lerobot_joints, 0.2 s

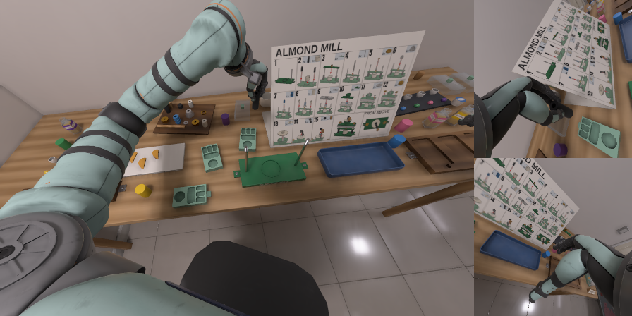R joints 83 106 -48 131 113 -85 79, 443 -303 240, 0 0 -100, 100 0 0, 81, tips 13 -10 103, 18 89 104, 3 90 105. L joints 74 46 -33 109 91 -112 77, 558 101 186, 4 -1 -100, -93 37 -4, 12, tips 13 -27 104, 20 -51 105, 5 -52 105. Torso joints 183. Base. Head 17 46. Camera 173 23 467, 51 21 -84, 29 -96 -6
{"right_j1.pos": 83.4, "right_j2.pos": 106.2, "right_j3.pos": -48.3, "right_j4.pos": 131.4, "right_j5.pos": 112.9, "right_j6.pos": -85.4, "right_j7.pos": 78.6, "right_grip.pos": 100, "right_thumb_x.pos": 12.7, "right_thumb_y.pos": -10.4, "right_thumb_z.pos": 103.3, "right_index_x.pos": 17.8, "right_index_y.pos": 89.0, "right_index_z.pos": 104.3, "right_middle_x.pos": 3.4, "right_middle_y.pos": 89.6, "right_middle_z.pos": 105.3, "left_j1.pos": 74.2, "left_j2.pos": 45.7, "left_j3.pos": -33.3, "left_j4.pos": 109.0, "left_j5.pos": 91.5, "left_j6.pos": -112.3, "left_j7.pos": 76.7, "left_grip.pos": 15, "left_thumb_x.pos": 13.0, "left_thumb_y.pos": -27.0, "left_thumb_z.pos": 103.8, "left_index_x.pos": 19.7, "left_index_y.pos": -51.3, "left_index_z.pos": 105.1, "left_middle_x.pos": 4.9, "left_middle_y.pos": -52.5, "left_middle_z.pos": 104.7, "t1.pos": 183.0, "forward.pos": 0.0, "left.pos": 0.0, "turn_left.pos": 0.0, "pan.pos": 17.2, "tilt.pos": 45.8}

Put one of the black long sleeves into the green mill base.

{"right_j1.pos": 83.4, "right_j2.pos": 106.2, "right_j3.pos": -48.3, "right_j4.pos": 131.4, "right_j5.pos": 112.9, "right_j6.pos": -85.3, "right_j7.pos": 78.5, "right_grip.pos": 100, "right_thumb_x.pos": 12.6, "right_thumb_y.pos": -10.3, "right_thumb_z.pos": 103.3, "right_index_x.pos": 17.8, "right_index_y.pos": 89.0, "right_index_z.pos": 104.3, "right_middle_x.pos": 3.4, "right_middle_y.pos": 89.6, "right_middle_z.pos": 105.3, "left_j1.pos": 78.7, "left_j2.pos": 42.2, "left_j3.pos": -37.0, "left_j4.pos": 111.2, "left_j5.pos": 93.3, "left_j6.pos": -113.7, "left_j7.pos": 81.6, "left_grip.pos": 0, "left_thumb_x.pos": 14.1, "left_thumb_y.pos": -41.0, "left_thumb_z.pos": 99.8, "left_index_x.pos": 18.7, "left_index_y.pos": -43.3, "left_index_z.pos": 103.1, "left_middle_x.pos": 4.9, "left_middle_y.pos": -46.5, "left_middle_z.pos": 102.7, "t1.pos": 183.0, "forward.pos": 0.1, "left.pos": 0.1, "turn_left.pos": 0.0, "pan.pos": 17.2, "tilt.pos": 45.8}
